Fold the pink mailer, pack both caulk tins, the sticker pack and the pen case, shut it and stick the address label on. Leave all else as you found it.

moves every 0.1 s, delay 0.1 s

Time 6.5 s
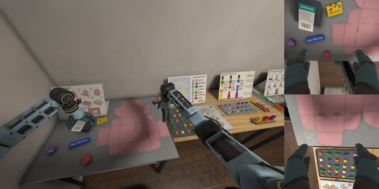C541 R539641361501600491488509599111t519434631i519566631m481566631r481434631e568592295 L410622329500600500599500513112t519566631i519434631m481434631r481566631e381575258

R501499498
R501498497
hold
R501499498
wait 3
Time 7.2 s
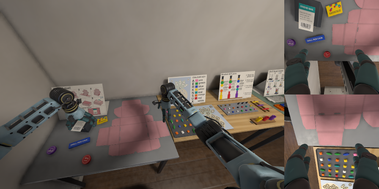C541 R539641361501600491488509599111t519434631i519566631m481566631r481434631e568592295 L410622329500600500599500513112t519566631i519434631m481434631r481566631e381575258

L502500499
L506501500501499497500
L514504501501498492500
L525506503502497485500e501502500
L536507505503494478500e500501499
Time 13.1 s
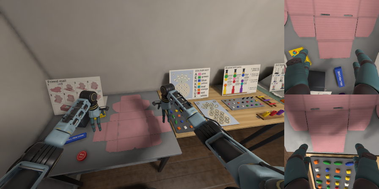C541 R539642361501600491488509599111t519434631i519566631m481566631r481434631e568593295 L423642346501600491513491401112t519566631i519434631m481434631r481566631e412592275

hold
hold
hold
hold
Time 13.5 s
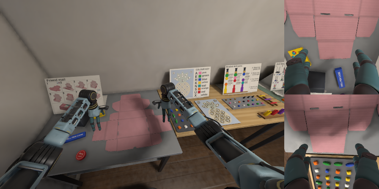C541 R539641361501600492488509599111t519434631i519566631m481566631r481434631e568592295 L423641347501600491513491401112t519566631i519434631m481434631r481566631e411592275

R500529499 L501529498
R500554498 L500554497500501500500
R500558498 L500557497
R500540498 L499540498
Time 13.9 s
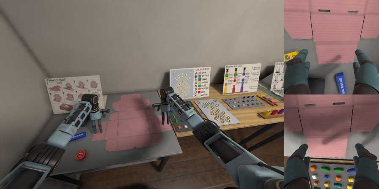C541 R539654361501600491488509599111t519434631i519566631m481566631r481434631e565594294 L423654346501600491512490401112t519566631i519434631m481434631r481566631e414594275

R500519498 L500520498
R500507498
hold
hold
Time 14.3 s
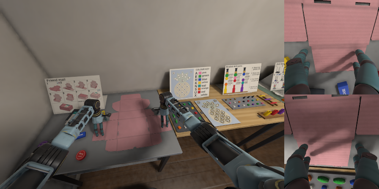C541 R538659361501600492488509599111t519434631i519566631m481566631r481434631e564595294 L423659346501600491512491401112t519566631i519433631m481433631r481566631e415595275

R500501499
hold
B495500500
R500500499499500500500 Li500501501m500501501 B483500500
R501500497 Li500502501m500502501 B469499501
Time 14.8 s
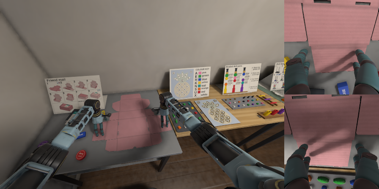C542 R538659361501600492488508599111t519434631i519568630m481568630r481434631e564595291 L423659346501600492512492401112t519566631i519432630m481432630r481566631e415595272

Ri500496502m500496502 B463499501
Ri500494502m500495502 Li500506502m500506502 B467499501
Ri500494502m500495502 Li500506502m500505502 B480500500
Ri500497501m500498500 Li500504501m500501500
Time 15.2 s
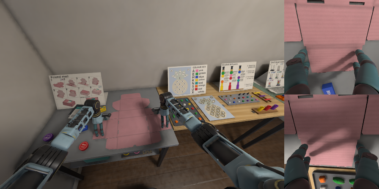C541 R538659362501600492488508599111t519434631i519566631m481566631r481434631e563595296 L423659347501600492512492401112t519566631i519434631m481434631r481566631e415595277

Ri500499500m500501500 Li500501501
Rm500501500
Ri500501500 Li500499500m500498500
Rm500502499 Li500498499
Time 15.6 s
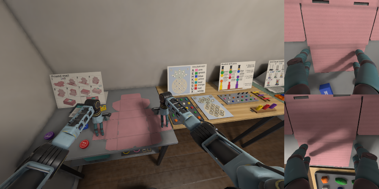C541 R538659361501600492488508599111t519434631i519564631m481565632r481434631e564595294 L423659347501600492512492401112t519566631i519436632m481435631r481566631e415595275

Ri500502500 Li500498499m500499500
hold
hold
R503499480500500500500 L503499480500500500500
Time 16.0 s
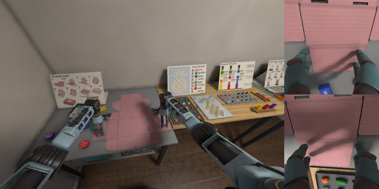C541 R538659361501600492488508599111t519434631i519565632m481567631r481434631e564595294 L423659347501600492512492401112t519566631i519435631m481434631r481566631e415595275

R506499460i500502499 L505499460
R508499444 L507499443
R509498437i500499501m500499501 L508498436499499500500i500501500m500501500
R509499437i500498501 L508499436
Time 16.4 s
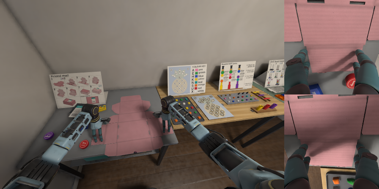C541 R540659346501600493488507599111t519434631i519568630m481567631r481434631e575604282 L425659331501600493512493401112t519566631i519433631m481433631r481566631e407603260

R509500441 L508500440m500501500
R507500454 L506500454
R505500468i500497501 L505500468i500502501
Rm500498501 L502500483m500502501
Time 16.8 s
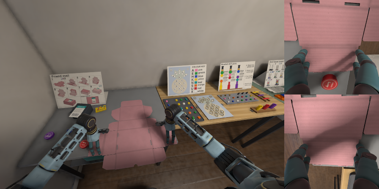C541 R542659330501600493487507599111t519434631i519568631m481567631r481434631e584607271 L427659315501600493513493401112t519566631i519433630m481433631r481566631e401607247

R501499493i500497501m500498500 L501499493
R500495498 L500495499i500502501
R500490500i500497501m500498500 L500490501m500502501
R500482502 L500482502
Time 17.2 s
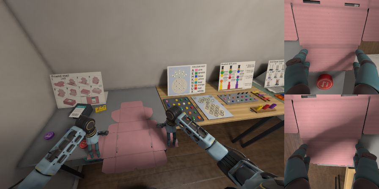C541 R542657328501600492487508599111t519434631i519566631m481565631r481434631e585607270 L427657314501600492513492401112t519566631i519434631m481434631r481566631e400607246

R500477502i500500499m500501500 L500477501m500501500
R500481501i500501500m500501500 L500481501i500499500m500499500
hold
Ri500501500
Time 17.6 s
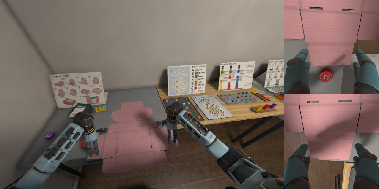C541 R542651329501600492487508599111t519434631i519566631m481566631r481434631e585606271 L427651315501600492513492401112t519566631i519434631m481434631r481566631e400606248

hold
hold
R502499496500503504500t500512500i500488500m500488500r500512500 L516499498500514500500t500488500i500512500m500512500r500488500
R503498492499505509500 L531498497501529500500
R505498489499507513500t500511500i500489500m500489500r500511500 L543497496502540500500t500489499i500511499r500489499
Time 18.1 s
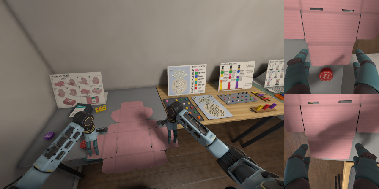C541 R543651329499600491489508599104t519440632i519561632m481561632r481439632e587606270 L429651314500600492505492400105t519560632i519439632m481439632r481561632e401606249

R505498488500508514500t500511499i500490499m500490499r500510499 L547497495503543499500t500490499i500510499m500509499r500490499
R506498488500508514500t500511500i500490500m500489500r500511500 L547498495502543499500t500488500i500511500m500510500r500489500
R505498488500508514500t500511500i500490500m500489500r500511500 L547498495502543499500t500488500i500512500m500511499r500488500
R505498488500508514500t500512500i500489500m500488500r500512500 L546497496502543498500t500494500i500510500m500511500r500494500
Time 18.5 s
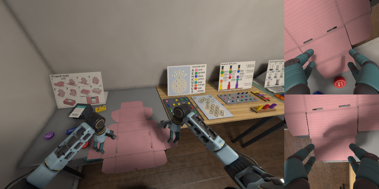C541 R544650325482598492497507600077t519454631i519548631m481548631r481452631e591607262 L445651313497600495456494411078t519546631i519452631m481451632r481548631e404606254

R504499488501508514500t500512500i500489500m500488500r500511500 L546497496502544498500t500496500i500504500m500504500r500495500
R505499487501508514500t500512500i500489500m500488500r500511500 L546497495501544497500i500503500m500505500r500496500
R504499487502508514500t500512500i500489500m500488500r500512500 L547498495501543497500t500495500i500506500m500506500r500493500
R504498487502508514500t500512500i500488500m500488500r500512500 L546501496501543497500t500499500i500502500m500502500r500498500
